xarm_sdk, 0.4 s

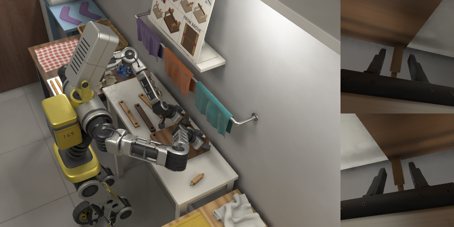R 533 -242 58, 71 0 -71, 0 100 0, 50. L 533 -52 57, 71 0 -71, 0 100 0, 50. Base. Camera -246 -1232 1485, 36 61 -70, 87 -49 1
right.set_servo_cartesian([532.7, -241.7, 58.1, -179.8, 45.2, -180.0])
right.set_gripper_position(386)
left.set_servo_cartesian([533.1, -51.6, 56.6, -179.7, 45.1, -179.8])
left.set_gripper_position(386)
base.move(0.0, 0.0, 0.0)

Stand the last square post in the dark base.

right.set_servo_cartesian([526.1, -241.3, 64.7, -179.8, 45.3, -179.9])
left.set_servo_cartesian([515.5, -51.2, 69.7, -179.6, 45.1, -179.8])
